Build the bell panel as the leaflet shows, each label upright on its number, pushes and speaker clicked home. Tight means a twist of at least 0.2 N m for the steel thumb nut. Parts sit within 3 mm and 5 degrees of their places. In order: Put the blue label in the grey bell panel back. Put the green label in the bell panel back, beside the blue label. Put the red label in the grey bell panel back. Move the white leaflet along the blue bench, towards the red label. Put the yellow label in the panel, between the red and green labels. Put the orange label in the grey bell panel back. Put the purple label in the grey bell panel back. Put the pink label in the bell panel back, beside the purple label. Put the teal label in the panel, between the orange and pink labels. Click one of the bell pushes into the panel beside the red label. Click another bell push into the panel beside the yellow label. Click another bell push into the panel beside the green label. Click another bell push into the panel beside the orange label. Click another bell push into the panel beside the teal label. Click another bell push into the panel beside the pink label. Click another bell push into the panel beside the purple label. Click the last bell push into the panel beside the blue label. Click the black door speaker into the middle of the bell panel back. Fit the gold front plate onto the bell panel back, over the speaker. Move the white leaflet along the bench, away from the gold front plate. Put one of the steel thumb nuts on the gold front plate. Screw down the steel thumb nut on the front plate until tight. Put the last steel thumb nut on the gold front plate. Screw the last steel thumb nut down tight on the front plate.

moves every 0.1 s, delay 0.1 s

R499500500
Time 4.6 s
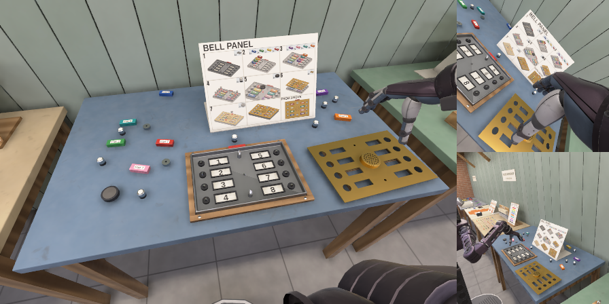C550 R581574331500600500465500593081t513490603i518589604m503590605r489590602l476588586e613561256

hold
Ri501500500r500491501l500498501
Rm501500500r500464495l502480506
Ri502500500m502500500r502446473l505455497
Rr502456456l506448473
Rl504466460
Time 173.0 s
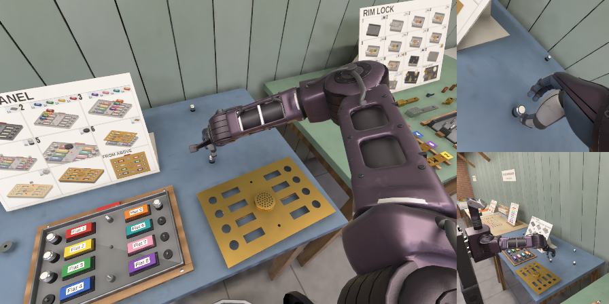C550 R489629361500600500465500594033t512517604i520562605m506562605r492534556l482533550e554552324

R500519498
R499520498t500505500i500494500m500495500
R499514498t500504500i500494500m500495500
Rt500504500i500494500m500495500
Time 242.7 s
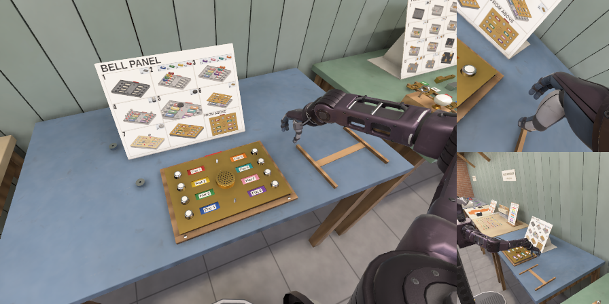C550 R552623374500600500466500594045t512511605i520568605m505568605r492534556l482532550e595560299

B567508500
B566508501
B562508501
B557507500
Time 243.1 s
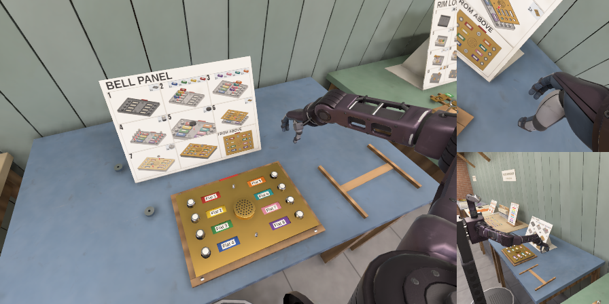C550 R553624374500600500466500594045t512511605i520568605m505568605r492534556l482532550e596560298

B547506500
B537504500
B525503500
hold
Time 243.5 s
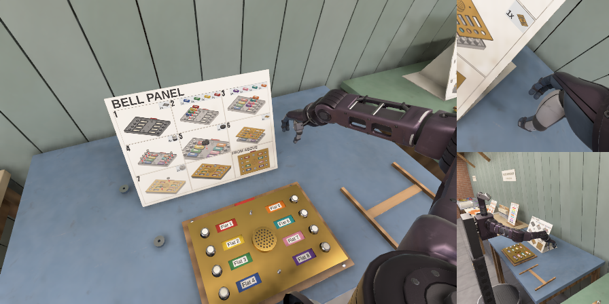C550 R553624373500600500466501594045t512511605i520568605m505568605r492534556l482532550e596560297

hold
hold
hold
hold
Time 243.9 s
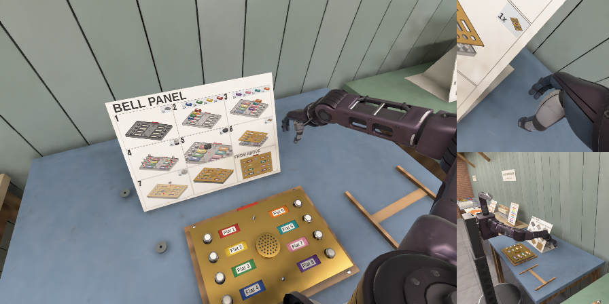C550 R553623374500600500466500594045t512511605i520568605m505568605r492534556l482532550e596560298

hold
hold
hold
R501476498499500500500
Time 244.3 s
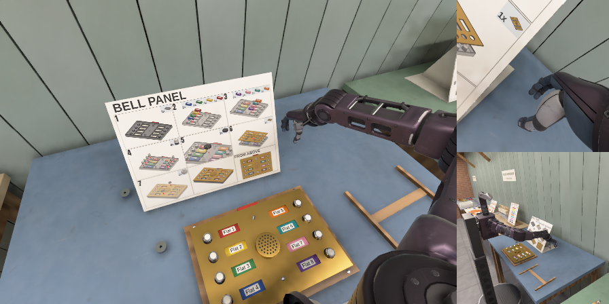C550 R553624374500600500466500594045t512511605i520568605m505568605r492534556l482532550e595560298

R503452497498500499500
R503435496498501499500
R501435494498501499500
R498436493498500499500
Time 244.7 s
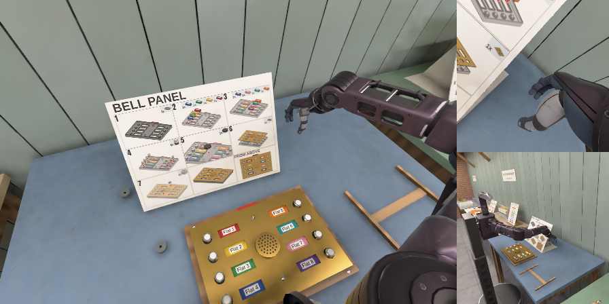C550 R554610373501600498466502594045t512511605i520568605m505568605r492534556l482532550e597556296

R495437491497500499500
R492437489
R488439487497500499500
R486445487
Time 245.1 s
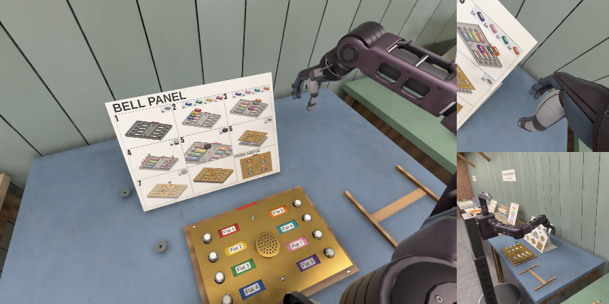C550 R553586370502600495467505594045t512511605i520568605m505568605r492534556l482532550e598551296

R484453487498500499500e492481507
R482458487e494473503
R477458484498500500500e492463502
R473458481498500500500e490455499
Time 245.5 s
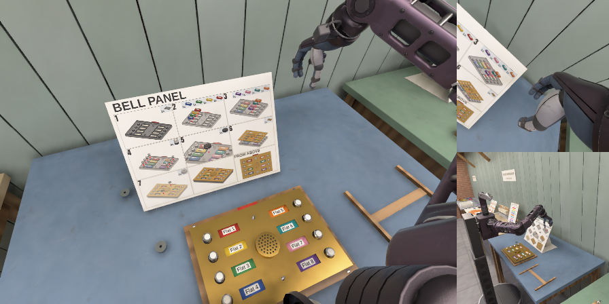C550 R547567366503600493467507594045t512511605i520568605m505568605r492534556l482532550e595544298

R466459478498501499500e487453498
R460461476e483453498
R452468475e478455499
R446476476499500500500e472454499
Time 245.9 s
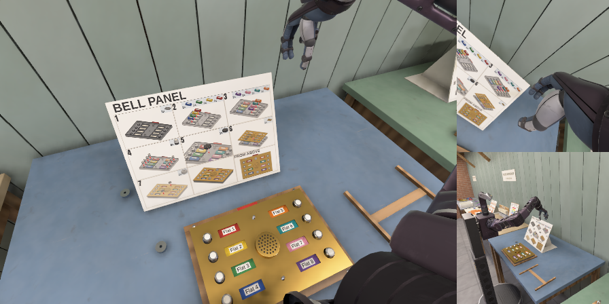C550 R536552358503600491468509594045t512511605i520568605m505568605r492534556l482532550e590527298

R442486478498500500500e467459502
R440495482498500500500e463468508
R438505488e459478513
R439514494499500500500
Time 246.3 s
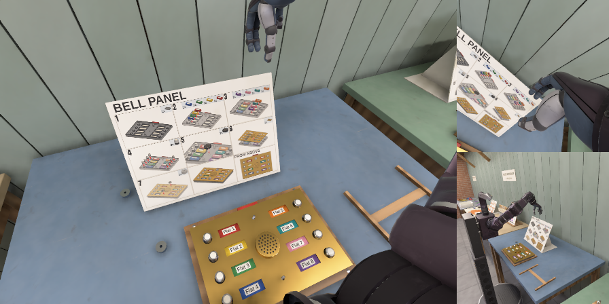C550 R515545350504599489468511594045t512511605i520568605m505568605r492534556l482532550e578511299

R442522503499500500500
R447528513499500500500
R454533525
R463536534
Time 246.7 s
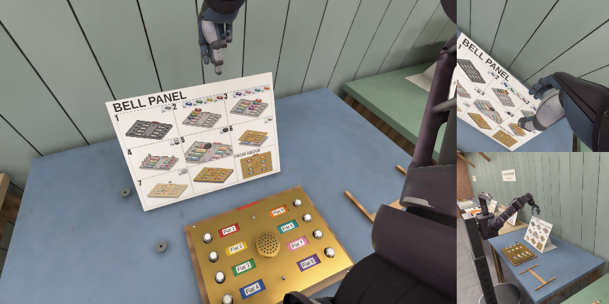C550 R493552351505599488468513594045t512511605i520568605m505568605r492534556l482532550e561507307

R473536543500500500500
R482534547
R491524536
R497512518
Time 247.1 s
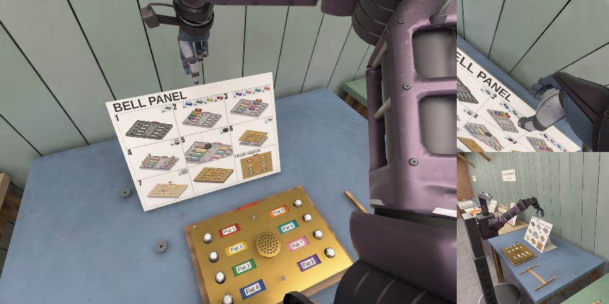C550 R481566365505599486469515594045t512511605i520568605m505568605r492534556l482532550e546515316

hold
hold
R500499499
R500501499
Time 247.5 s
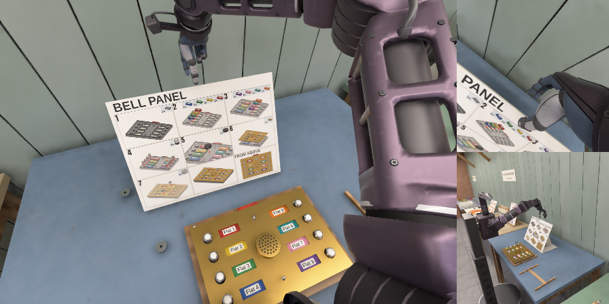C550 R481569370505599487468514594045t512511605i520568605m505568605r492534556l482532550e543518317

R501505497
R503509493500501500500
R504514490
R504518488t500506500i500495500m500495500
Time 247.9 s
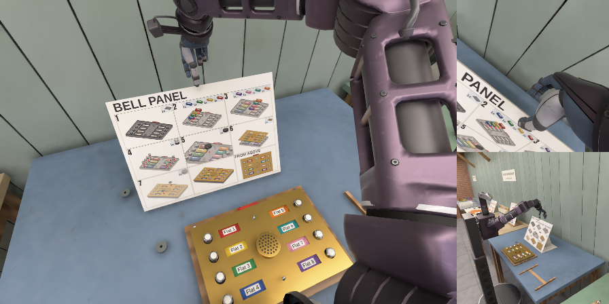C550 R481571369505599487469514594045t512511605i520568605m505568605r492534556l482532550e545519317

R503521487
R503518489i500495500m500495500e507502500
R501510493t500505500i500495500m500495500e504500500
Rt500504500i500495500m500495500e502499499
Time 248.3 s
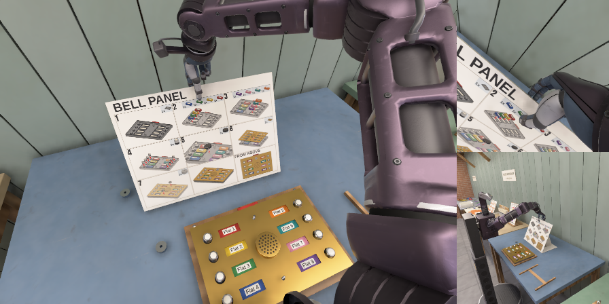C550 R483578365505599487469514594035t512516605i520563605m505563605r492534556l482532550e548520318

R499500498t500504500i500495500m500495500
Rt500505500i500495500m500495500
Rt500505500i500495500m500495500
Rt500505500i500495500m500494500
